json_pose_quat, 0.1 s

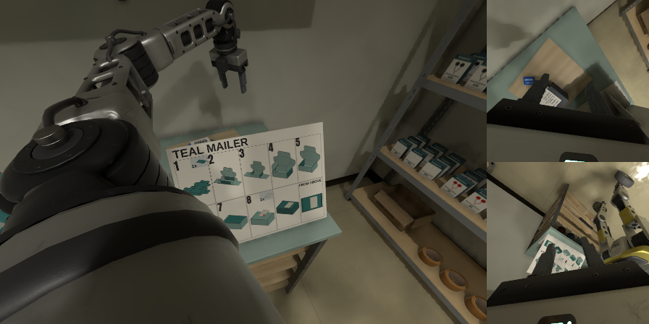R 430 -201 294, -4 48 -88, -80 -54 -26, 50. L 439 629 286, 22 9 -97, 37 -93 0, 70. Base. Head 55 43. Camera 87 68 541, 42 60 -68, 82 -57 0
{"right": {"position": [0.430, -0.201, 0.294], "rotation": [0.214, -0.868, 0.429, 0.128], "gripper": 0.050}, "left": {"position": [0.439, 0.629, 0.286], "rotation": [0.023, -0.975, -0.185, -0.119], "gripper": 0.070}, "base": [0.000, 0.000, 0.000], "head": [0.961, 0.752]}

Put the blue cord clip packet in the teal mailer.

{"left": {"position": [0.408, 0.654, 0.249], "rotation": [0.024, -0.966, -0.233, -0.111]}, "head": [0.959, 0.752]}
